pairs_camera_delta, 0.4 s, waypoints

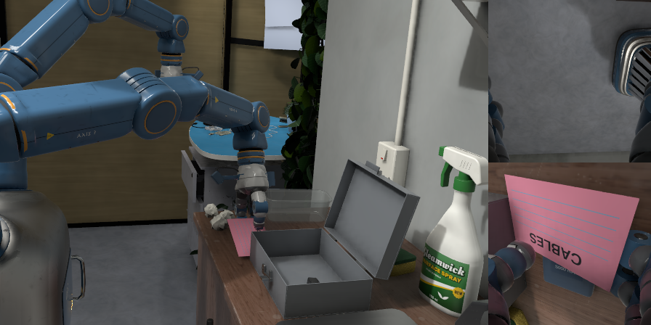R 21 121 1112, 4 99 -12, -24 12 96, 54, tips 0 -39 116, 15 38 117, -15 38 117. L -209 -161 1488, -5 97 26, 24 26 -94, 115, tips 0 72 116, 15 -71 117, -15 -71 117. Camera 449, 5 -97 -26

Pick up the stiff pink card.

R: position x=+2 y=-12 z=-4 rotation rx=-3.6 ry=-2.9 rz=-3.9 grip=-11 thumb thumb_x=+0 thumb_y=+6 thumb_z=+0 index index_x=+0 index_y=-5 index_z=+0 middle middle_x=+0 middle_y=-5 middle_z=+0 | L: position x=+0 y=+0 z=+0
